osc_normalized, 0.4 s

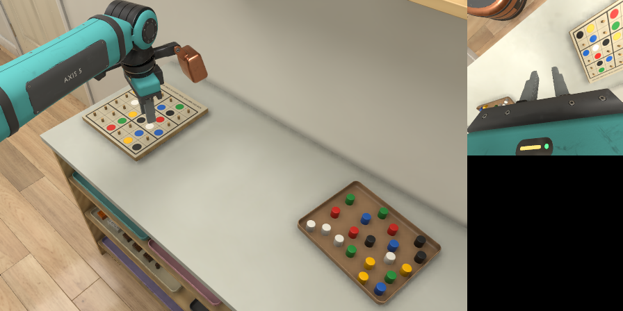R 513 344 258, 0 1 -100, -4 100 1, 27. Camera 364 -394 886, 31 61 -73, 89 -45 0

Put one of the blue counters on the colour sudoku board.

[0.321, -0.508, -0.035, 0.005, -0.003, 0.034, 0.51]
